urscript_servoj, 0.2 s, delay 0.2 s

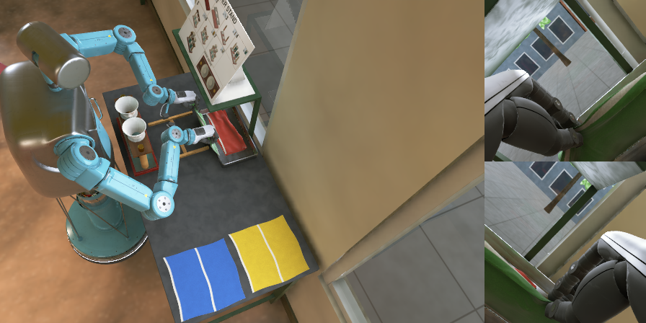R joints 48 33 -65 111 -4 -73 70, 552 -123 143, 42 0 -91, 91 0 42, 0, tips 14 28 124, 20 40 122, 5 40 121. L joints 76 26 -100 108 4 -81 98, 541 64 142, 42 0 -91, -91 0 -42, 0, tips 16 -38 125, 22 -50 126, 4 -46 125. Torso joints 359. Base. Camera 193 -933 1500, 28 42 -86, 92 -39 10
servoj([0.8350, 0.5779, -1.1299, 1.9402, -0.0785, -1.2827, 1.2261]) # right
rq_move(255) # right
set_thumb([0.014, 0.028, 0.124]) # right
set_index([0.020, 0.040, 0.122]) # right
set_middle([0.005, 0.040, 0.121]) # right
servoj([1.3200, 0.4508, -1.7382, 1.8817, 0.0764, -1.4171, 1.7082]) # left
rq_move(255) # left
set_thumb([0.016, -0.038, 0.125]) # left
set_index([0.022, -0.050, 0.126]) # left
set_middle([0.004, -0.046, 0.125]) # left
set_torso([0.359])
set_base([0.000, 0.000, 0.0000])

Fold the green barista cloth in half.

servoj([0.8665, 0.5895, -1.0885, 2.0505, 0.1029, -1.4490, 1.1597]) # right
set_thumb([0.018, 0.053, 0.115]) # right
set_index([0.018, 0.028, 0.115]) # right
set_middle([0.005, 0.037, 0.120]) # right
servoj([1.3718, 0.4757, -1.6905, 1.9932, 0.2806, -1.4874, 1.6584]) # left
set_thumb([0.019, -0.071, 0.111]) # left
set_index([0.019, -0.030, 0.116]) # left
set_middle([0.005, -0.036, 0.120]) # left
set_torso([0.357])
